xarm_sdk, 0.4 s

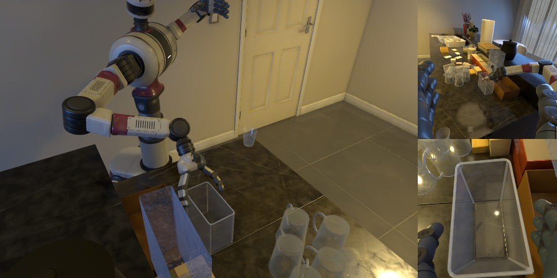R 503 -599 157, 51 -51 -69, -70 -71 0, 119, tips 0 -69 146, 23 67 147, 0 68 147, -23 67 147. L 349 84 585, 30 -95 -7, -95 -30 4, 126, tips 0 76 145, 23 -74 147, 0 -74 147, -23 -74 147. Camera 696 -1258 873, -21 79 -58, 97 25 0
right.set_servo_cartesian([503.0, -599.5, 157.4, 179.6, -46.1, -44.1])
right.set_gripper_position(801)
right.move_thumb(0.0, -68.7, 145.6)
right.move_index(23.0, 67.4, 147.1)
right.move_middle(0.0, 67.8, 146.8)
right.move_ring(-23.0, 67.1, 146.9)
left.set_servo_cartesian([349.0, 84.5, 584.6, 149.5, -85.4, -42.1])
left.set_gripper_position(850)
left.move_thumb(0.0, 75.8, 144.9)
left.move_index(23.0, -74.1, 146.5)
left.move_middle(0.0, -74.1, 146.5)
left.move_ring(-23.0, -74.1, 146.5)

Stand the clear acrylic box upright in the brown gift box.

right.set_servo_cartesian([508.9, -605.3, 135.7, 179.8, -46.1, -44.2])
right.set_gripper_position(694)
right.move_thumb(0.0, -60.4, 147.5)
right.move_index(23.0, 63.4, 147.8)
right.move_middle(0.0, 62.3, 147.6)
right.move_ring(-23.0, 62.5, 147.7)
left.set_servo_cartesian([349.0, 84.5, 584.6, 149.8, -85.4, -42.4])
